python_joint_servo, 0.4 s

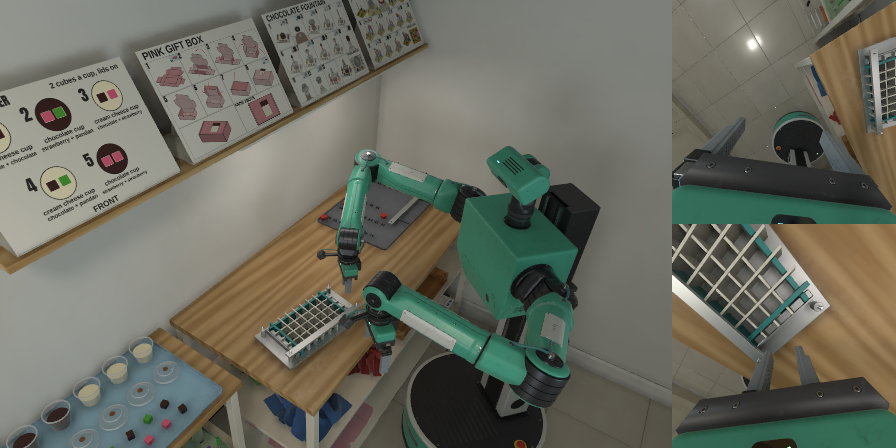R joints 101 44 -108 113 -87 77 -111, 530 -190 106, 0 0 -100, -4 -100 0, 33. L joints 117 48 -100 96 -71 98 -132, 587 274 320, 0 0 -100, 0 -100 0, 110. Torso joints 565. Base. Camera 917 1061 1329, -21 -78 -59, -97 25 2
right.servo_j([1.755, 0.774, -1.877, 1.967, -1.520, 1.352, -1.932])
right.gripper.move(0.033)
left.servo_j([2.043, 0.834, -1.745, 1.675, -1.239, 1.714, -2.304])
left.gripper.move(0.110)
torso.move(0.565)
base.move(0.000, 0.000, 0.000)

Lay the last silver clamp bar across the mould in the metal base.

right.servo_j([1.776, 1.015, -1.901, 2.158, -1.563, 1.381, -1.670])
